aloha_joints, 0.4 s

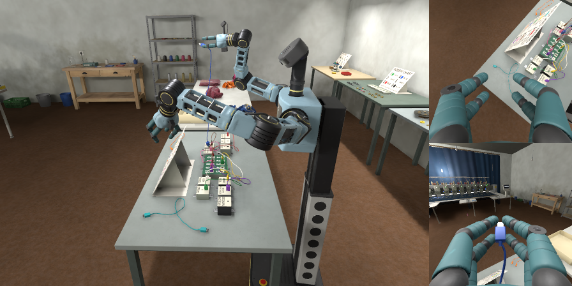R joints 100 28 -37 107 16 -112 128, 514 -231 784, 94 -32 -9, -32 -95 0, 5, tips 19 -11 131, 19 10 131, -19 14 132, -19 -15 132. L joints 123 63 -103 72 -61 83 -124, 573 363 503, 39 -40 -83, -71 -70 0, 40, tips 19 28 131, 19 -28 131, -19 -28 131, -19 28 131. Torso joints 810. Base. Camera 217 1217 888, 16 -89 -43, -99 -17 -2
[2.152, 1.097, -1.794, 1.256, -1.072, 1.441, -2.160, 0.35, 0.019, 0.028, 0.131, 0.019, -0.028, 0.131, -0.019, -0.028, 0.131, -0.019, 0.028, 0.131, 1.738, 0.481, -0.639, 1.866, 0.282, -1.963, 2.239, 0.04, 0.019, -0.011, 0.131, 0.019, 0.010, 0.131, -0.019, 0.014, 0.132, -0.019, -0.015, 0.132, 0.810, 0.000, 0.000, 0.000]

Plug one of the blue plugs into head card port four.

[2.152, 1.099, -1.794, 1.258, -1.072, 1.440, -2.160, 0.35, 0.019, 0.028, 0.131, 0.019, -0.028, 0.131, -0.019, -0.027, 0.131, -0.019, 0.028, 0.131, 1.739, 0.480, -0.640, 1.866, 0.281, -1.964, 2.239, 0.04, 0.019, -0.010, 0.131, 0.019, 0.010, 0.131, -0.019, -0.025, 0.107, -0.019, 0.024, 0.108, 0.810, -0.002, 0.000, -0.188]
